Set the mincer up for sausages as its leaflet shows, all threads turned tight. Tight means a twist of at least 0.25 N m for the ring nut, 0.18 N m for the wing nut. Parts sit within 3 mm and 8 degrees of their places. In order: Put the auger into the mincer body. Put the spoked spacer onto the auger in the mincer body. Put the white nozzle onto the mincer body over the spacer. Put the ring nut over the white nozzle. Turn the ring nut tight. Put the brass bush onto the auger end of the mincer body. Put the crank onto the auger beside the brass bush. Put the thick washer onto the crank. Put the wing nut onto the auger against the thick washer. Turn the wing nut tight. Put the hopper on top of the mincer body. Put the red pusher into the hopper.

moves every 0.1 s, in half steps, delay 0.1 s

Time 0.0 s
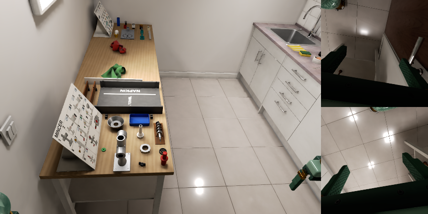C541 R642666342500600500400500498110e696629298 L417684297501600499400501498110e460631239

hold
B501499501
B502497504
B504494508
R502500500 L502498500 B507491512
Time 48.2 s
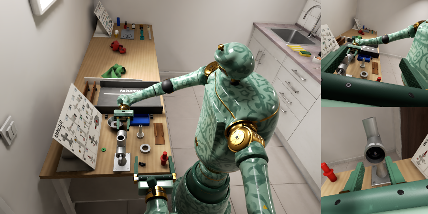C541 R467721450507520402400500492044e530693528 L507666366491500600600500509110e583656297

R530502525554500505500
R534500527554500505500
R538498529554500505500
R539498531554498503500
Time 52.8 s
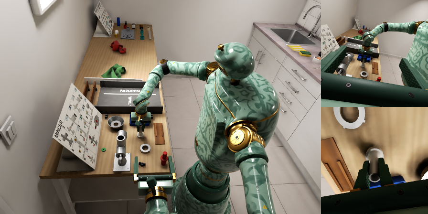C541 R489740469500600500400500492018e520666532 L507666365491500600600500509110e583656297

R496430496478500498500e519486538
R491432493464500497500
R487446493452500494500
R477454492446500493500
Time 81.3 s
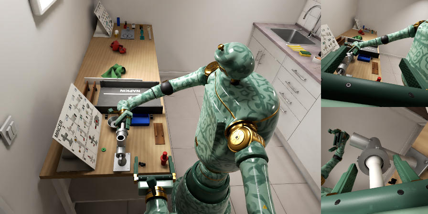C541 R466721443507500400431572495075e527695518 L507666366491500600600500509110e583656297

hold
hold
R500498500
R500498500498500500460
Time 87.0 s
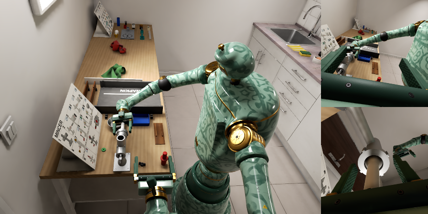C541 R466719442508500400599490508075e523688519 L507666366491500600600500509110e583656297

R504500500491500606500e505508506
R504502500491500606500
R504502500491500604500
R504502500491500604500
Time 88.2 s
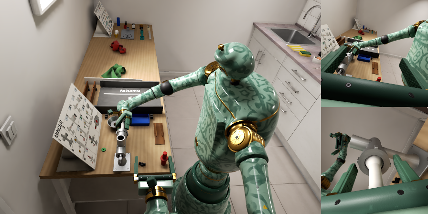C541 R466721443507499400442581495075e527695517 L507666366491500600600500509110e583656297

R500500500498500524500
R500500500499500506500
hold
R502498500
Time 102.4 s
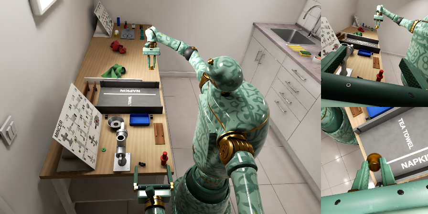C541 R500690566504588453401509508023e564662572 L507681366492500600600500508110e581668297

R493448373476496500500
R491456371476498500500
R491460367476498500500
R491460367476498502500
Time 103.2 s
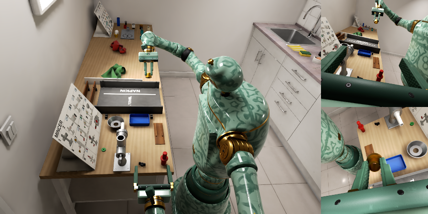C541 R496672512506570429400509500023e556663569 L507681366492500600600500508110e581667297

R493486365476498500500
R493488367476498500500
R493494365474498502500
R493500367474500502500
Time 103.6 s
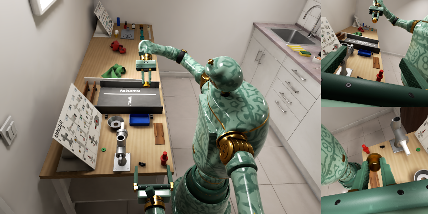C541 R495669484508557418400509497023e546666565 L507681366492500600600500508110e581667297

R493506365472500502500e443530461
R493510367472498504500
R495520371472498504500
R497532373470500501500
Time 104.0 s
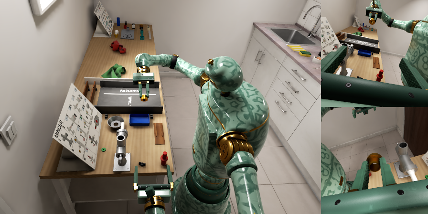C541 R493670456509542409400507494023e534672556 L507681366492500600600500508110e581667297

R496544377468500501500
R498552383468500503500
R499568398466500503500
R499580414466502503500
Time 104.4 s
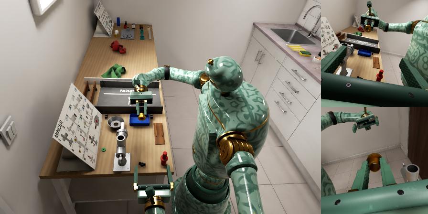C541 R492681428509519402400503491023e523692539 L507681366492500600600500508110e581667297

R499574436472502502500
R502554454480502500500
R502530474488500501500
R501510492
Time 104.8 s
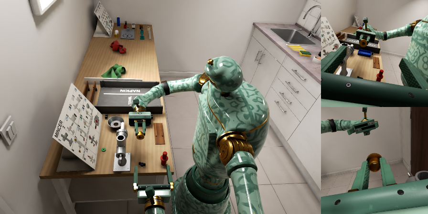C541 R492695415509501400400501491023e526708529 L507681366492500600600500508110e581667297

hold
hold
L493510515500500500460
L483522537500502500460e479558506
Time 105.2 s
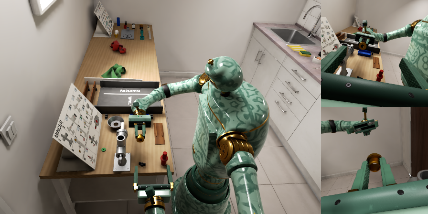C541 R492695415509500400400500491023e526709529 L507681366492500600600500508105e581670297

L473532562500500500467e463582515
L467538582e454588522
L466540591
L468538596
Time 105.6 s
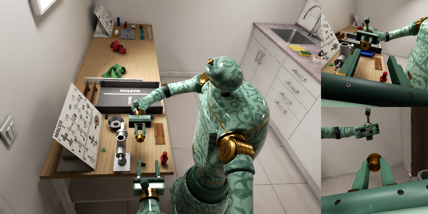C541 R492695415509500400400500491023e526709529 L501689380493500600600500507056e571688301

L472534596
L476528594
L481518581
L489510559
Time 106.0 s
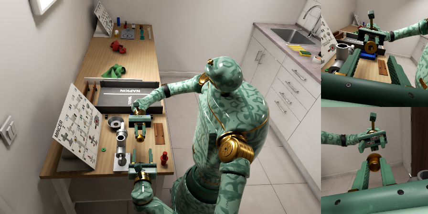C541 R492695415509500400400500491023e526709529 L496695398493500600600500507056e563698308

L495504530
L501502508500498500500
hold
hold
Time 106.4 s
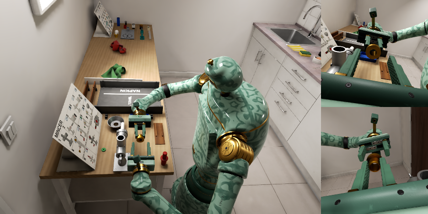C541 R492695415509500400400500491023e526709529 L494696406492500600600500508056e559701311

L497502512
L494504524502500500500
L494502526
L496502522502500500500
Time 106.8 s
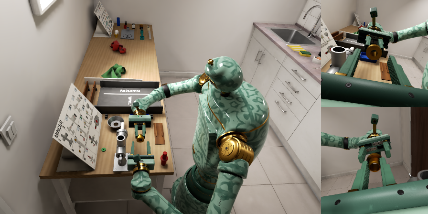C541 R492695415509500400400500491023e526709529 L494697408492499600600500508056e557703312

L498500518
L501500514
L501498508
hold
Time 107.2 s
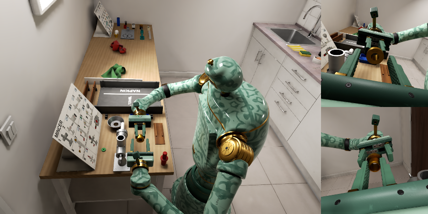C541 R491695415509500400400500491023e526709529 L493697412492498600600500508056e555704315

hold
hold
L502500500500500500460
L502500500500500500460
L500500500500500500460
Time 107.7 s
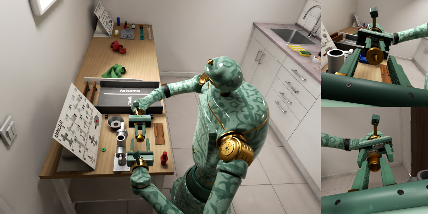C541 R491695415509500400400500491023e526709529 L493697413492498600600500508054e555704315

L500498500500500500490
L500498500500500500490
L500498500500500500490
hold
hold
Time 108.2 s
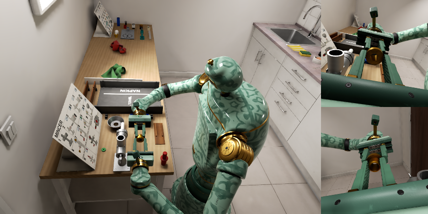C541 R491695415509500400400500491023e526709529 L493697413493499600600500507034e555704315

hold
hold
R502500500500500500527
hold
R502500500
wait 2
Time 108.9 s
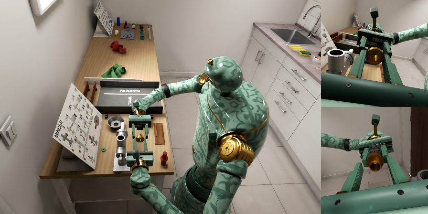C541 R492695415509500400400500491050e527709529 L493697413493499600600500507034e555704315

hold
R499498508
R498498520
R498488542502500500500
R498468566504500500500
R497446582508500501500 L497504492
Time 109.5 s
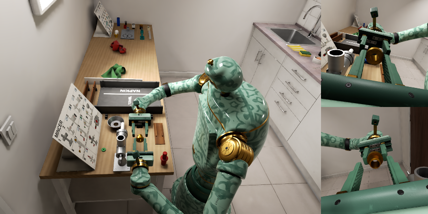C541 R491694420508501400400500492050e528708532 L493697413493499600600500507034e555704315

R500432590510500501500 L488516477
R504426597512500501500 L474530454500502500500
R505428603514498501500e530428571 L461544435
R507434609514498501500 L452552424
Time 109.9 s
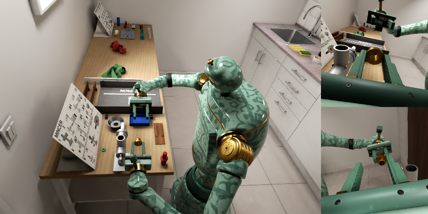C541 R491680441508509401400500492050e533692550 L489702406493498600600500507034e555705315

R508442613512500499500 L450556422498500500500
R512452615512500499500 L448558425
R512462619514498501500 L444560431
R512482623516498501500 L446554455
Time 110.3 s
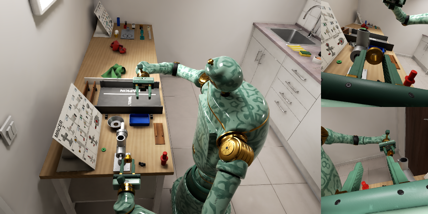C541 R493669462507517402400500493050e542683560 L480712391494499600600500506034e553706317

R514506624518498502500 L457542490
R513530601518498502500 L473526510
R511548565516500501500 L489512509
R505544531510500499500 L498502502
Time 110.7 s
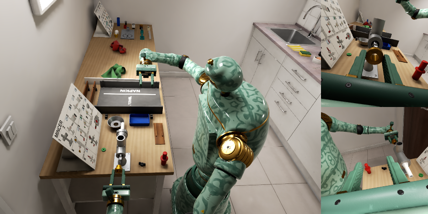C541 R495671488507530405400500493050e556675569 L470722387494499600600500506034e544707324

R503524510
L500498500
hold
hold
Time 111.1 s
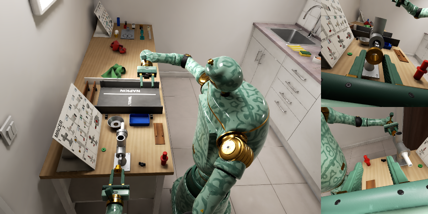C541 R496676491507533406400500493050e557675569 L470722387493499600600500507034e544707324

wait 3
R500498498
hold
R502498500
hold
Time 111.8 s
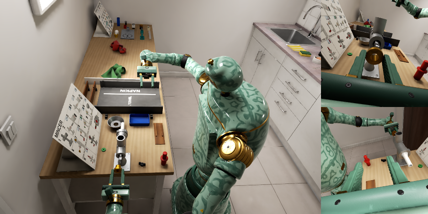C541 R496676490507533406400500492050e557675569 L470722387493499600600500507034e544707324

L502498500
L507498507
L511500517502498500500
L510500529
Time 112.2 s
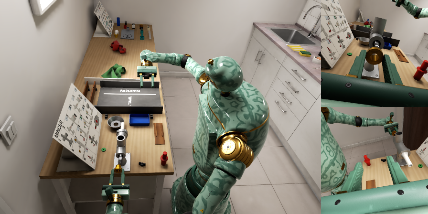C541 R496676490507533406400500492050e557675569 L471722388493499600600500507034e545708324

L503500534502500500500
L500500528
L500498518
L501498508
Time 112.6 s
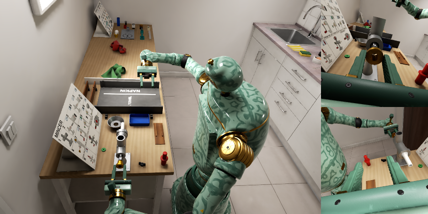C541 R496676490507533406400500492050e557675569 L471722394493498600600500507034e545710325

hold
hold
hold
L502498502
L501498508
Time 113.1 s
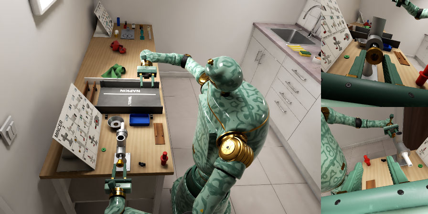C541 R496676490507533406400500492050e557675569 L471722395493498600600500507034e545710326

L501498514
L498498518
L498500518500498502500
L500498518
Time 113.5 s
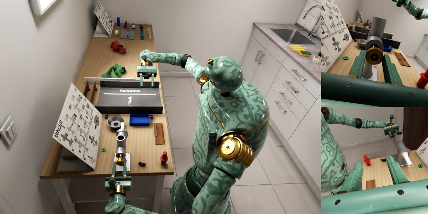C541 R496676490507533406400500492050e557675569 L471722398493498600600500507034e545711327

L500498518500500500500
L498498522
L498498524
L500498522
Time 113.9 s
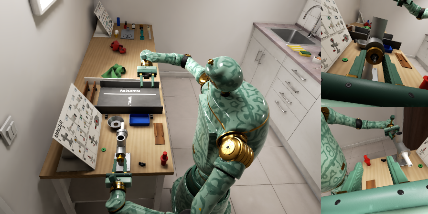C541 R496676490507533406400500492050e557675569 L471722403493498600600500507034e544712329

L500498518
L501498514e496498502
L499498508
hold
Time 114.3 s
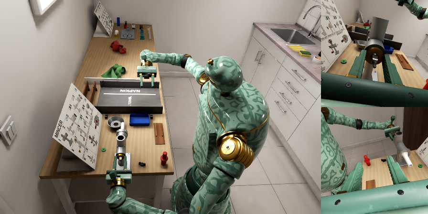C541 R496676490507533406400500492050e557675569 L471722406493499600600500507034e543712329

hold
L502498502
hold
hold
L502498502500500500514
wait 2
